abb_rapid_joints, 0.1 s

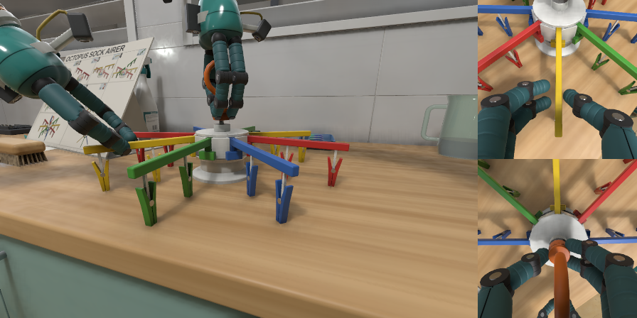R joints 118 29 -69 68 95 -99 -141, 542 29 997, 0 0 -100, -90 -45 0, 17, tips 0 -17 146, 12 17 147, -12 16 146. L joints 83 89 -60 123 105 -45 74, 479 158 954, 27 -60 -75, -91 -41 0, 14, tips 0 16 145, 12 -17 146, -12 -15 147. Torso joints 421. Base. Head 0 14. Camera 195 0 1003, 97 0 -25, 0 -100 0
T_ROB_R: MoveAbsJ [117.6,29.2,-68.7,68.2,95.3,-99.3,-141.1], vmax, fine, tool0;
T_ROB_R: g_MoveTo 16.9;
T_ROB_R: Set_thumb [0.0,-17.3,145.7];
T_ROB_R: Set_index [11.5,17.2,146.7];
T_ROB_R: Set_middle [-11.5,16.2,146.4];
T_ROB_L: MoveAbsJ [83.1,89.0,-59.7,122.5,105.0,-44.7,73.8], vmax, fine, tool0;
T_ROB_L: g_MoveTo 14.3;
T_ROB_L: Set_thumb [0.0,15.6,145.5];
T_ROB_L: Set_index [11.5,-16.7,146.4];
T_ROB_L: Set_middle [-11.5,-14.7,146.8];
Set_torso [421.2];
Set_base [0.0,0.0,0.0];
Set_head [0.0,14.3];

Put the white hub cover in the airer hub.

T_ROB_R: MoveAbsJ [117.3,29.2,-68.7,68.4,95.1,-99.0,-141.0], vmax, fine, tool0;
T_ROB_R: g_MoveTo 1.5;
T_ROB_R: Set_thumb [0.0,-8.3,142.7];
T_ROB_R: Set_index [11.5,9.1,143.8];
T_ROB_R: Set_middle [-11.5,11.9,145.1];
T_ROB_L: g_MoveTo 5.8;
T_ROB_L: Set_thumb [0.0,10.6,145.5];
T_ROB_L: Set_index [11.5,-12.7,146.3];
T_ROB_L: Set_middle [-11.5,-9.2,146.8];
Set_base [-0.1,0.0,0.0];
